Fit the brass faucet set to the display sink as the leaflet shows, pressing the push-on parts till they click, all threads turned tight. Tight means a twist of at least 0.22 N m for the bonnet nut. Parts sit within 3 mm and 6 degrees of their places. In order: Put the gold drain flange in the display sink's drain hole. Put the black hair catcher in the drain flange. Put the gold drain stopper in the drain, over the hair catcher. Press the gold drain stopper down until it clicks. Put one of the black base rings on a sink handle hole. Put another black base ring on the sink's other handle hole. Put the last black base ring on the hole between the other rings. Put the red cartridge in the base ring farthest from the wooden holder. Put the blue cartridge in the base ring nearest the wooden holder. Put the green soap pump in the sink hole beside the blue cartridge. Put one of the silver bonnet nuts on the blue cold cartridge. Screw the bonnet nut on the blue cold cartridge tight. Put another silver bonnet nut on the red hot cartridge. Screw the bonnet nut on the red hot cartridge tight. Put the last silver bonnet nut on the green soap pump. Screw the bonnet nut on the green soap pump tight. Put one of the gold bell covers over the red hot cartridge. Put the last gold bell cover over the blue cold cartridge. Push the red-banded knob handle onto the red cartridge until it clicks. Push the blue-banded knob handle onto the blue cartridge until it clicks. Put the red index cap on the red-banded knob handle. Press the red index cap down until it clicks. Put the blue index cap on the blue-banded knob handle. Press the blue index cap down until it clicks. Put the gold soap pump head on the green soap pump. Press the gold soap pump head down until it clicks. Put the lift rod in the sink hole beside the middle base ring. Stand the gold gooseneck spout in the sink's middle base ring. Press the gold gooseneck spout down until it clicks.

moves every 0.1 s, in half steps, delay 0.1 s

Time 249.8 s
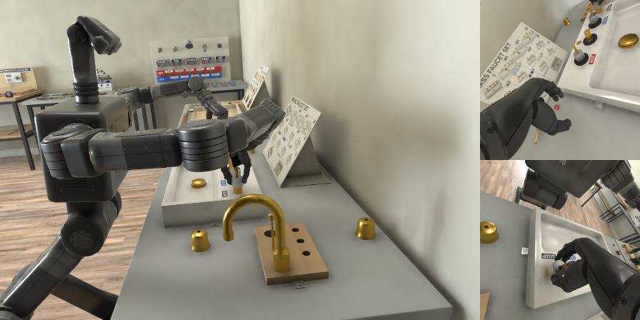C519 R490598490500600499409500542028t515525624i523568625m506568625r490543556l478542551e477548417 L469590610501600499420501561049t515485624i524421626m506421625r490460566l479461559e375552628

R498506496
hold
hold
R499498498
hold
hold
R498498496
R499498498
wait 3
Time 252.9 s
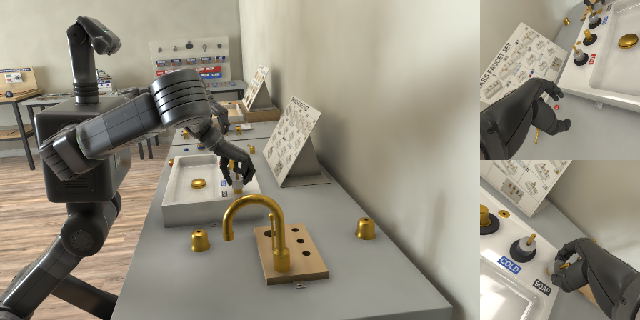C519 R490599491500600501600500509027t515525624i524567625m507568625r490543556l478542551e469523411 L469590610501600500420501561049t515485624i524421626m506421625r490460566l479461559e375552628

R501500497500610500500t504527491m499486495e517502607
R503500496498610501500t504526491i498488496
R503502496498610501500t502515496i499493498m500492497
R503502496500608500500t500502500i500499500m500499500e508522573
R500500496500568500500t499500500i500501500m500501500e495492553
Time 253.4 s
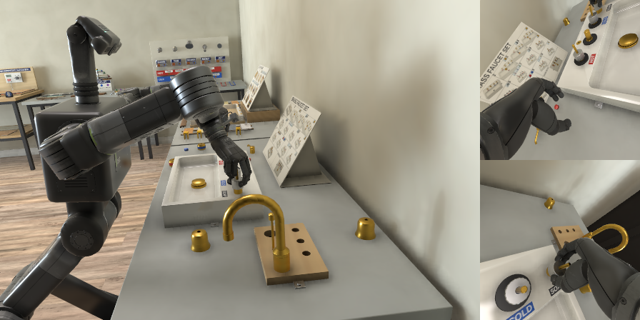C519 R491599491501600500563499422028t515524624i524567624m507568625r490543556l478542551e474525435 L469590610501600500420501561049t515485624i524421626m506421625r490460566l479461559e375552628

R499500498500484500500t500499500i500502500m500502500e488470507
R497500499501416502500i500503500m500503500
R495498496501388502500t500499499i500503500m500503500
R497498495500384500500t500498499i500504500m500504500
R498498496500384500500t500497500i500502500m500502500
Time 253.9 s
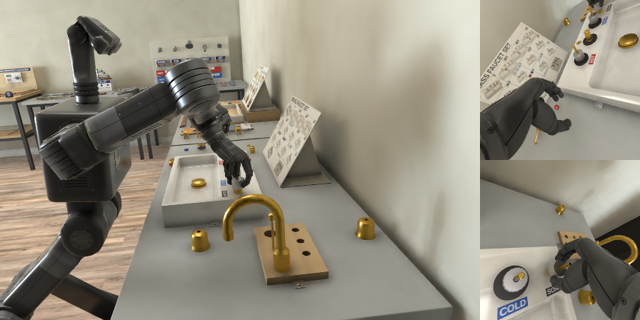C519 R490600490500600500588500453035t515522624i524571625m506572625r490543556l478542551e472521432 L469590610501600499421501561049t515485624i524421626m506421625r490460566l479461559e375552628

R497498499500384500500t500498500e483512393
R497498499500386500500r500498504l500499503
R499498498500392500500i500501500e472516403
R499498498502402499500i500501501r500498507l501498506
R499498498503408501500l500499503
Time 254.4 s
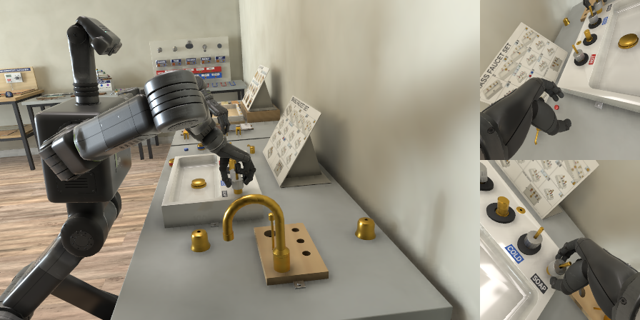C519 R490600490500600499587500549039t515519624i524573625m507574625r490541559l478541554e467524406 L469590610501600499421501561049t515485624i524421626m506421625r490460566l479461559e375553628

R501498497501420502500l500500503
R503496496501430502500t500500501r500500502l500500502
R502498499501436502500r500500502
R502498499502436499500r500500502
R502498499502432499500t500501500r500500502l500500501e516578484 Le498500501
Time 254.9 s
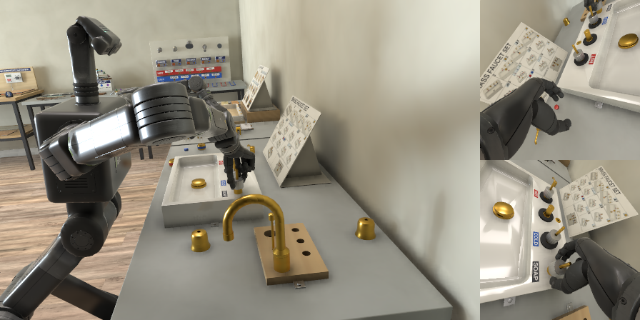C519 R490600490500600499537501593039t515519625i524573626m507574625r490541565l478540558e464527396 L469590610501600499420501561049t515485624i524421626m506421625r490460566l479461559e375552628

R501498497500426500500e523602492
R500500496500422500500e526606511
R501500497500408500500l501499501e531598536
R499500498500394500500
R499500498500386500500
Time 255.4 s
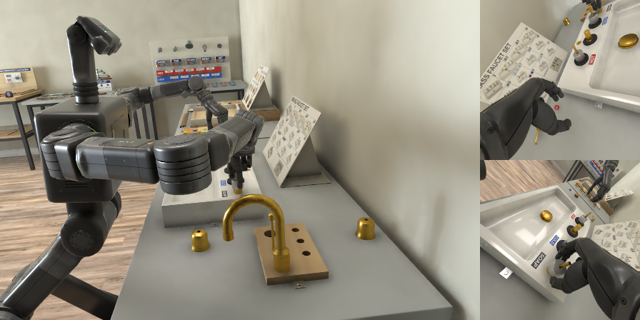C519 R490600490500600499467501594038t515520625i524573626m507574625r490541566l479539559e469550396 L469590610501600500420501561049t515485624i524421626m506421625r490460566l479461559e375552628

R499498498500382500500t500503500i500496500m500497500
R499498498500384500500t500506500i500494500m500495500e532500605
R499498498499400498500m500495500
R499496498498476496500t500504499m500498499
R499498498496560497500t501519495i499491497m499493497r500500498l500500498e489496451
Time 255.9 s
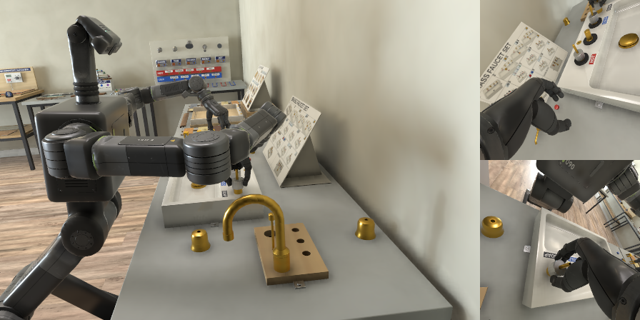C519 R490600491500600501404500529031t515523625i524569626m506569625r490541566l479539560e478555419 L469591610501600499420501561049t515485624i524421626m506421625r490460566l479461559e375552628

R499498494499606498500t503533488i498484495m499486495r500500497
R499498494500616500500t506540483i497480493m499483493l501500497e466488400
R498498496502616499500m500482493r500500497
R499498498501612497500t509538484i497478493m500481493r500500497l501501497e462464423
R499496498502602499500t508535485i498479493m500482493e467452440
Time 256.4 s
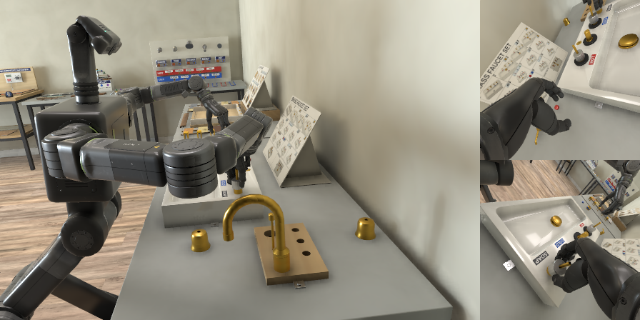C519 R491600490500600499465501594027t512526624i524568625m506568624r490540563l479539556e471554401 L469590610501600500420501561049t515485624i524421626m506421625r490460566l479461559e375552628

R498496496502588499500t507531489i498483495m499485495r500500497l500500498
R496498497502582499500t506523493i498487497m499489497r500500497l500500498
R496498497500580500500t505516496i498490498m499493498l500500498e488448495
R496498497500578500500t504512497i498492498m500495498r500501497l500501498e497472504
R496498497499578498500t503508498i498493498m500496499e508498514
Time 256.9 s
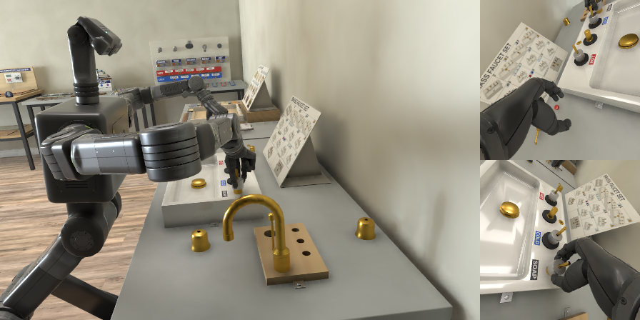C519 R491600490500600500540501592028t515526624i524569626m506568625r491540559l479540553e465542391 L469590610501600499420501561049t515485624i524421626m506421625r490460566l479461559e375553628

R497498499501586497500t503506499i499494498m500497499l500501499
R497498499501594497500t503511498i499491498m500494499r499502499
R497498499499600498500t503521495i498487497m500490497r499501500l500501500
R497498499499608498500t504533488i497481494m499485494e539484597
R498498501499614498500t504534487i497480494m499485494r500501500
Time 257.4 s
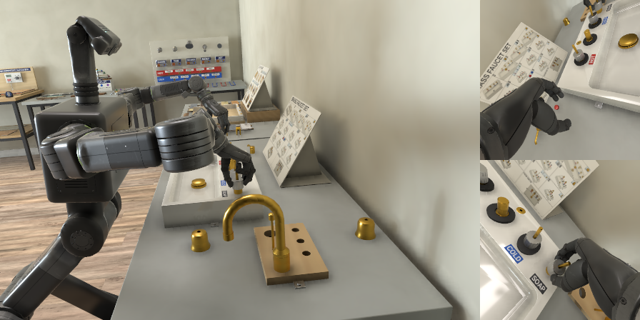C519 R490600490499600500594501533028t516525624i524569626m506568625r490542557l478541552e470542400 L469590610501600500420501561049t515485624i524421626m506421625r490460566l479461559e375553628

R500498500501616497500t504530489i498482494m499487494r500501499e531484615
R500498500499618498500t504527491i498484495m500489496l500500499e517454618
R499498498499616498500t504522493i499487497m500491497e502432617
R501498497499616498500t502511498i499494499m500496499e490438608
R501498497499618498500t499500500i499500500m500499500r500500501l500500501e483442598
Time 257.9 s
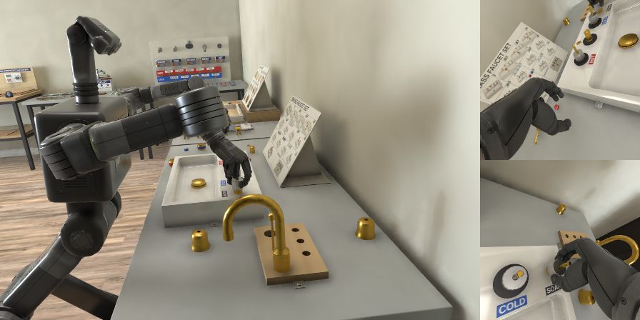C519 R490600490499600501577501436028t515525624i524569626m505567625r490543556l478541551e476533428 L469590610501600500420501561049t515485624i524421626m506421625r490460566l479461559e375552628

R501496497499562498500t500499500i499501500m500501500e484456554
R503496496499476498500t500499500i500502500m500502500
R502498495499416498500t501499500i500502500m500502500
R500498496499398498500t500498500i500503500m500503500
R499496498500394500500t500496499i500503500m500503500r500498503l500500501
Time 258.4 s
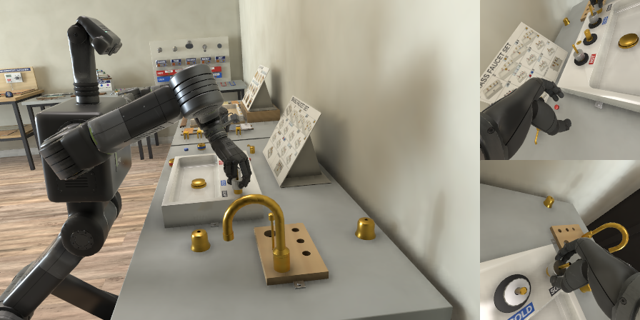C519 R490600490500600500576500434034t515522625i523571626m505570625r490543557l478542552e473524435 L469590610501600500420501561049t515485624i524421626m506421625r490460566l479461559e375553628

R499498498500394500500m501503500r500499504l501497503
R499498498500394500500t500498500r500498506l501499503e484506404
R499498498500396500500t500501500
R499498498500396500500t500501500r500499504l500500502e474514402
R498500496500396500500t500501500
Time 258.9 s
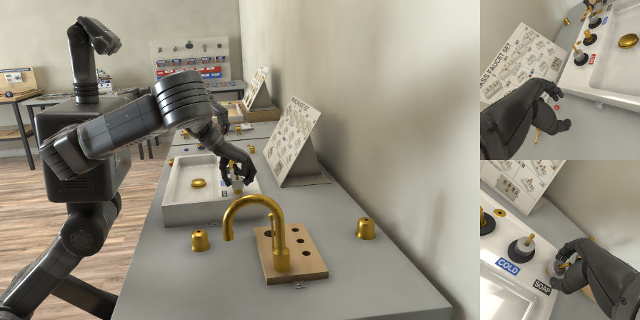C519 R490600490500600499597500523039t515519624i523574626m506574625r490540563l479540555e470524412 L469590610501600499420501561049t515485624i524421626m506421625r490460566l479461559e375553628

R499498498502402499500r500500502l500500502e471512427
R501498497503416501500l500500502
R502498499501426502500
R504498498500428500500l500500502
R502498499502430499500e503540480
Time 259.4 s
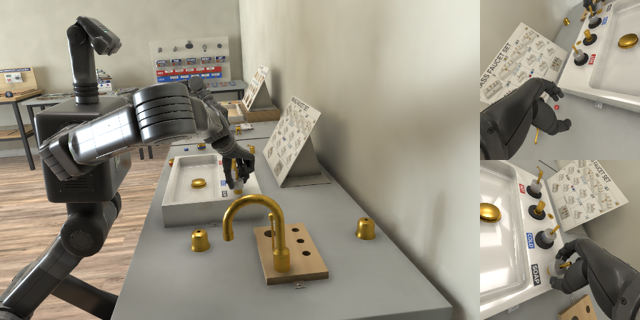C519 R490600490500600499552501585039t515520624i523574626m506574625r490540566l478540558e464527396 L469590610501600499420501561049t515485624i524421626m506421625r490460566l479461559e375553628

R501496497502432499500l501500501e512578480
R500500496500426500500e521604493
R500500496500418500500e526600513
R499500498500408500500l500499500
R497500499500400500500
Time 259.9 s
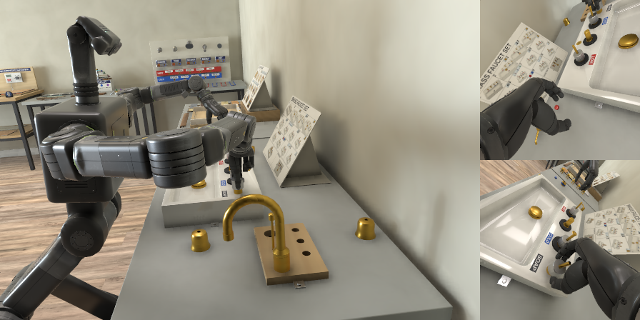C519 R490600490500600500488500599039t515520624i523574626m506574625r490540566l479540559e467546394 L469590610501600500420501561049t515485624i524421626m506421625r490460566l479461559e375553628

R500498500500396500500t500504500i500494500m500496500
R499498498500394500500t500505500m500495500e535514586
R499498498500410500500i500494500
R499498498499448498500t500504500i500499499m499500500
Rt501512497i499492498m500495498r500500499
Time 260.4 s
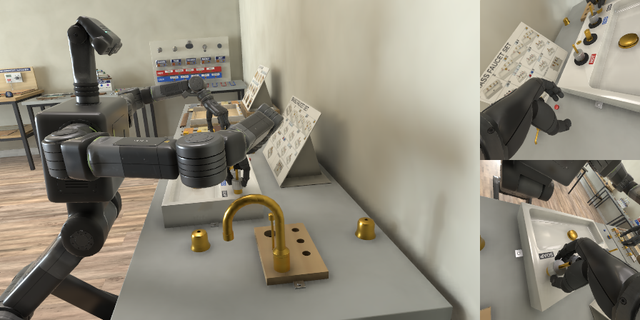C519 R490600491500600500417500556032t515523624i524569626m506570625r490540566l479539559e476554411 L469591610501600499420501561049t515485624i524421626m506421625r490460566l479461559e375553628

Rt502527491i498485495m500488495r500500497l501501498
Rt503536486i498480494m500483493
R498498496500504500500t502527490i498483495m499487495r500500497l501501497
R498498496500534500500t502526491r500500497
R498498496500572500500i498484496m499488496l500500498e479490436
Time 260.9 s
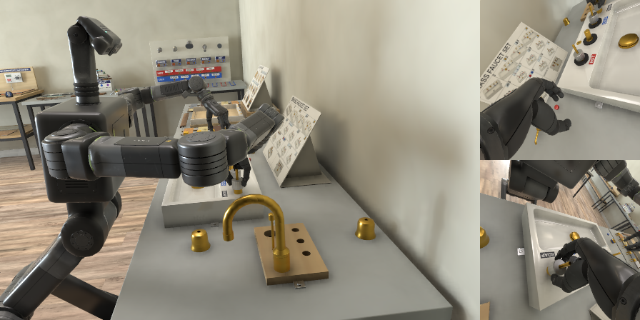C519 R491600490500600500418500557028t515525624i524568625m506569624r490540563l479540557e476554413 L469590610501600499421501561049t515485624i524421626m506421625r490460566l479461559e375553628

R498498496502596499500t503526491r500500497l500500498
R499498498502602499500
R499498498502598499500t504527490r500501497l500501498e467466440
R499498498500594500500
R501498497502586499500t504526492r500501498l500501498e475438470
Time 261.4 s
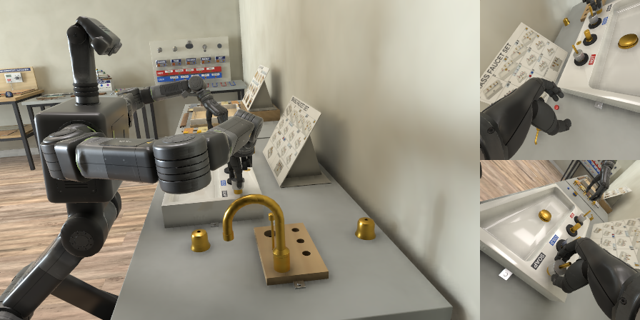C519 R490600490500600499487501599028t514526624i524568626m506569625r490541559l479540554e469550396 L469590610501600499420501561049t515485624i524421626m506421625r490460566l479461559e375553628

R501498497502578499500
R501498497500574500500t504524493i498486496m500489496r500501498l500501498
R501498497500574500500t503521494i498487496m500490497e497456511
R501498497500576500500t503519495i498489497m500491497r499501499
R501498497500578500500t503516496i499490497m500493498r499501499
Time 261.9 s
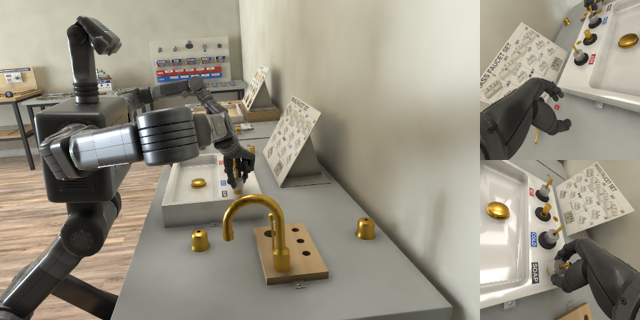C519 R490600490500600500553500585028t515525624i524568626m506569625r490542556l478542551e465536393 L469590610501600499420501561049t515485624i524421626m506421625r490460566l479461559e375552628

R501500497500586500500t503518495i499489497m500492497
R501500497500598500500t503521493i498487496m500490496e529482566
R499498498502604499500t503526491i497485495m499488495
R499498498502604499500t503531489i497482495m499486495e530480597
R501498497500604500500t504536485i497479493m499483493
